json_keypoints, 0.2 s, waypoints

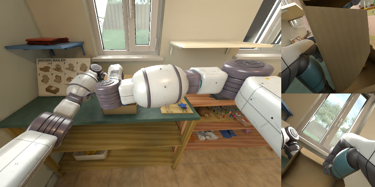R 791 92 211, 75 -5 -66, 66 -2 75, 0, tips 21 50 153, 30 65 155, 6 63 154. L 887 109 45, -28 -32 -90, -3 94 -33, 116, tips 21 10 153, 30 -126 155, 6 -126 154. Base. Head -3 33. Camera 268 -5 446, 84 -5 -54, -5 -100 0
{"right": {"points": [701.2, 97.6, 289.8, 784.9, 92.1, 203.4, 798.0, 91.6, 218.5], "thumb": [20.9, 49.8, 153.3], "index": [30.2, 64.8, 154.9], "middle": [6.1, 62.8, 153.8]}, "left": {"points": [920.9, 147.5, 153.0, 885.0, 173.2, 22.3, 889.2, 44.5, 66.8], "thumb": [20.9, 10.4, 152.8], "index": [29.6, -126.2, 154.6], "middle": [6.1, -126.4, 154.4]}, "base": [0.0, 0.0, 0.000], "head": [-0.053, 0.567]}

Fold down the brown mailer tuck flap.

{"right": {"points": [723.9, 96.2, 338.2, 787.0, 91.7, 235.8, 803.1, 91.0, 247.7], "thumb": [22.1, 52.0, 152.2], "index": [30.0, 62.1, 154.1], "middle": [6.1, 63.4, 154.2]}, "left": {"points": [921.0, 147.4, 152.2, 885.2, 172.9, 21.5, 889.2, 44.6, 65.9], "thumb": [21.2, 9.7, 152.4], "index": [29.9, -126.2, 154.6], "middle": [6.1, -126.7, 154.4]}, "base": [0.1, 0.0, 0.000], "head": [-0.052, 0.570]}
